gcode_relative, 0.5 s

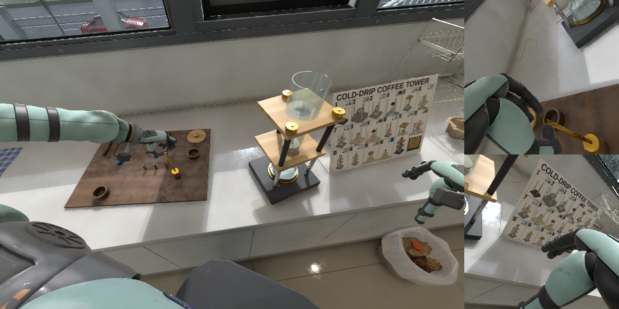R 398 -225 1054, 0 0 -100, 100 0 0, 81, tips 13 -10 103, 18 89 104, 3 90 105. L 392 397 934, 5 -3 -100, -87 49 -6, 10, tips 14 -23 90, 14 -56 92, 5 -37 62. Base. Head 22 45. Camera 122 32 1384, 58 27 -77, 37 -93 -4

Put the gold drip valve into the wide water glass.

T2 G91 G1 X-0.1 Y0.1 Z-10.8 A0.0 B0.0 C0.0 S10.1
